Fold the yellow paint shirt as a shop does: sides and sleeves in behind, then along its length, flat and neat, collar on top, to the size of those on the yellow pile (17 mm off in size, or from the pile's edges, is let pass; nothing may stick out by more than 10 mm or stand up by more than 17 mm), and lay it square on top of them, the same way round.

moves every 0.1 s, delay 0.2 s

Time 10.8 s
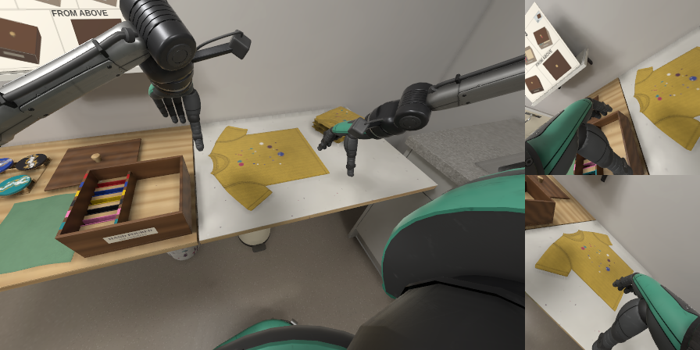C546 R552589351500600500456501590096t515488623i521606624m504606625r487607622l472604602e600487276 L463560342500600501544500410096t515512623i521394624m504394625r487393622l472396602e410538267 E474543

hold
B502497499
B507491496
B515481492
B522471488
L503502506 B528462485
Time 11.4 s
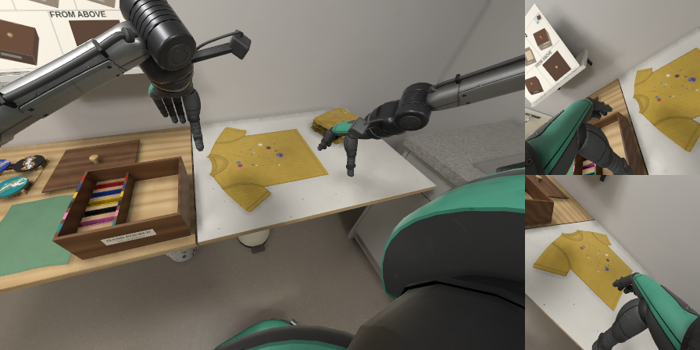C545 R552588352501600500456500590096t515488623i521606624m504606625r487607622l472604602e601487278 L463559343500600501544501410096t515512623i521394624m504394625r487393622l472396602e411538269 E474543

B533455482
B537450480
B540447478
B541446478
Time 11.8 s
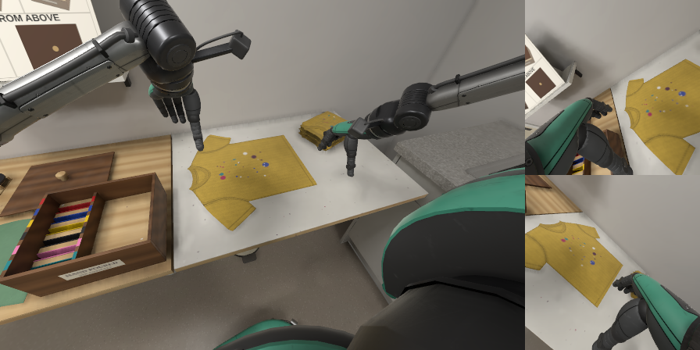C546 R552589351500600500456501590096t515488623i521606624m504606625r487607622l472604602e600487276 L463560342500600501544500410096t515512623i521394624m504394625r487393622l472396602e410538267 E474543

B540446478
B538448479
B535453481
B531459483
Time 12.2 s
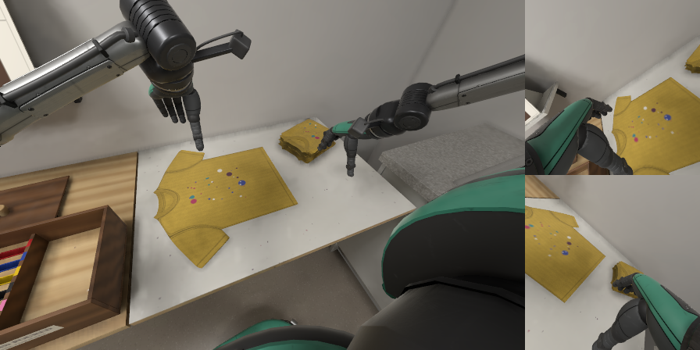C546 R552589351500600499456501590096t515488623i521606624m504606625r487607622l472604602e600487275 L463560342500600500544500410096t515512623i521394624m504394625r487393622l472396602e410538267 E474543

B525466486
B519475490
B511485494
hold
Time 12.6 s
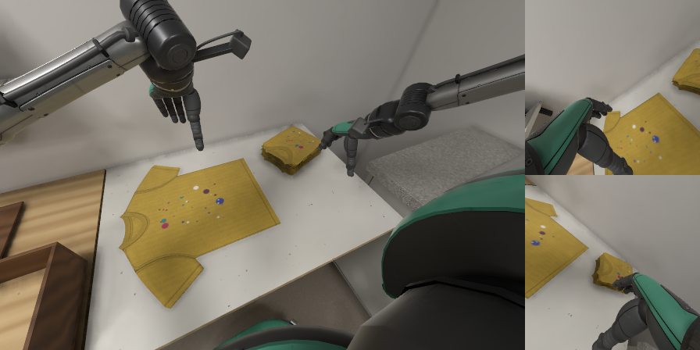C546 R551590351500600499456501590096t515488623i521606624m504606625r487607622l472604602e598487274 L463560342500600500544500410096t515512623i521394624m504394625r487393622l472396602e409538265 E474543

hold
hold
R499498498
hold
